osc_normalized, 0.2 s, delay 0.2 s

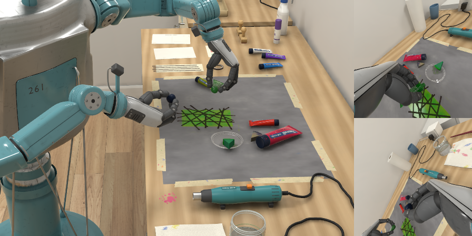R 489 119 219, -14 99 -6, 82 8 -57, 13, tips 15 30 124, 21 59 125, 5 57 125. L 417 405 126, -12 -33 -94, -84 -47 27, 20, tips 15 -28 124, 24 -62 126, 7 -65 125. Camera 1338 -826 904, -57 65 -50, 75 66 0

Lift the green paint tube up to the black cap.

[0.006, -0.030, 0.025, -0.057, -0.189, 0.023, 1.00, 0.000, 0.000, 0.000, 0.000, 0.000, 0.000, 0.000, 0.000, 0.000, 0.078, -0.268, 0.106, -0.087, 0.051, -0.146, 0.90, 0.000, 0.000, 0.000, 0.000, 0.000, 0.000, 0.000, 0.000, 0.000]
